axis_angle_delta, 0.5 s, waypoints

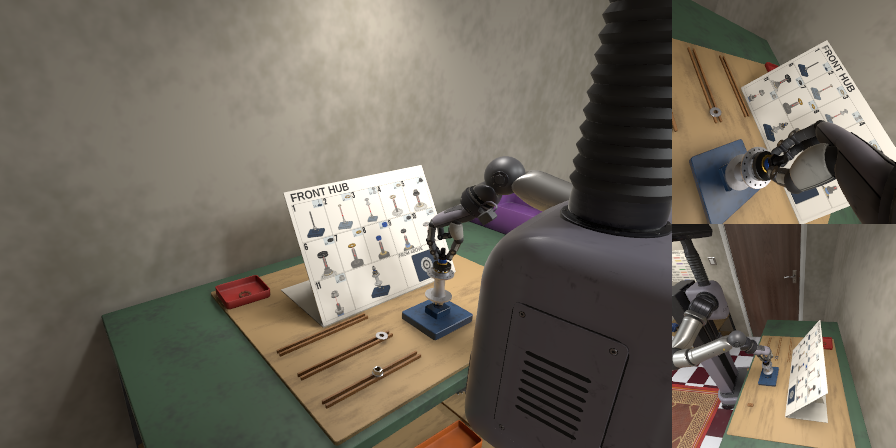R 395 -361 169, -1 0 -100, 98 22 -1, 9, tips 11 27 104, 20 50 105, 4 47 105, -8 34 48. Base. Camera -14 341 549, 67 -65 -37, -70 -72 -1

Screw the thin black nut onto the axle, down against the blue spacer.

position: -0.3 0.1 0.0; rotation: 0.00 0.00 -1.00 69.7; gripper: 0.0; thumb: 0.5 1.4 -0.5; index: -0.2 -1.2 -0.5; middle: 0.0 -0.8 -0.3; ring: 0.0 0.1 -0.1
base: 0.0 0.0 0.0
